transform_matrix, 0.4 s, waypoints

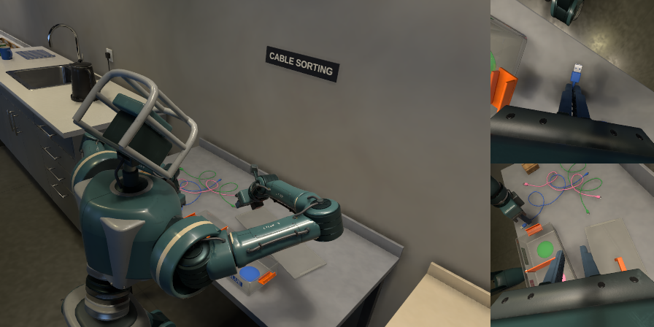R 460 24 170, 16 63 -76, 97 -25 1, 31. L 330 289 12, 0 0 -100, -30 95 0, 4. Base. Camera -323 -706 917, 64 60 -48, 71 -70 7
right matrix: 0.182 0.969 0.164 0.460 0.740 -0.245 0.626 0.024 0.647 0.007 -0.762 0.170; gripper: 0.031
left matrix: -0.953 -0.303 0.002 0.330 -0.303 0.953 0.000 0.289 -0.001 0.000 -1.000 0.012; gripper: 0.004
base: 0.000 0.000 0.000

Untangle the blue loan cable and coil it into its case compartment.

left matrix: -0.952 -0.307 0.002 0.330 -0.307 0.952 -0.004 0.290 -0.001 -0.005 -1.000 0.018; gripper: 0.000
